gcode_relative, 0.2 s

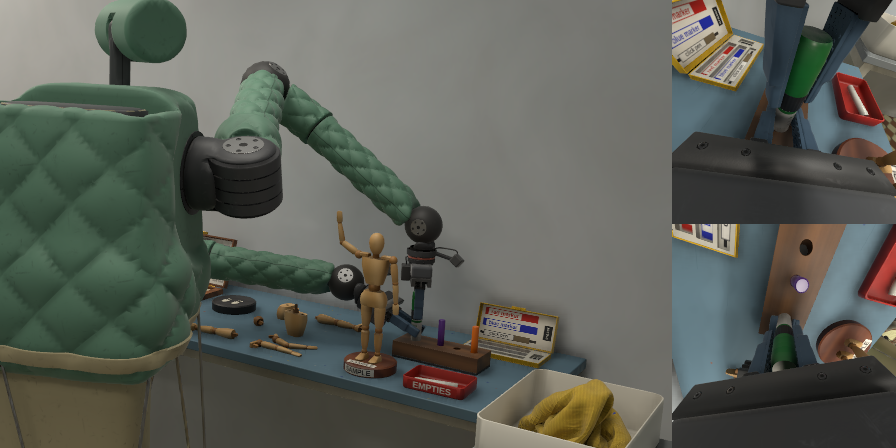R 548 -534 107, -1 0 -100, -99 -16 1, 26. L 547 -534 64, -24 -88 -41, -96 27 0, 23. Base. Camera -1553 -741 691, 97 19 -18, 20 -98 5

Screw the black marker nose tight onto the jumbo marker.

T1 G91 G1 X-0.1 Y0.3 Z0.0 A-0.1 B0.0 C-0.2 S41.9
T2 G91 G1 X0.0 Y0.0 Z0.0 A-0.2 B-0.1 C0.0 S45.6
